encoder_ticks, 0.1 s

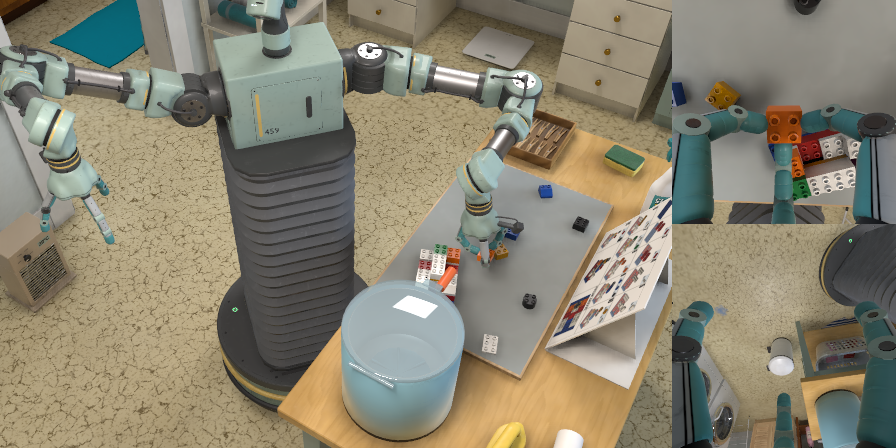R joints 7 114 8 109 -102 118 71, 321 -477 339, 0 0 -100, 0 100 0, 142, tips 0 -82 147, 71 41 147, -71 41 147. L joints 84 66 -93 115 -139 101 5, 453 377 85, 14 14 -98, 96 -28 10, 27, tips 0 26 133, 21 -13 133, -12 -8 132. Torso joints 404. Base. Camera 1474 -262 1426, -66 18 -73, 28 96 -1
2130,3346,2138,3285,888,3393,2851,142,0,-82,147,71,41,147,-71,41,147,2998,2794,986,3357,467,3195,2099,27,0,26,133,21,-13,133,-12,-8,132,404,0,0,2048

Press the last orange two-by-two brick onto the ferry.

2131,3346,2138,3286,888,3393,2851,142,0,-82,147,71,41,147,-71,41,147,2999,2736,995,3484,416,3321,2332,12,0,17,128,12,-5,127,-6,-4,128,404,0,0,2048
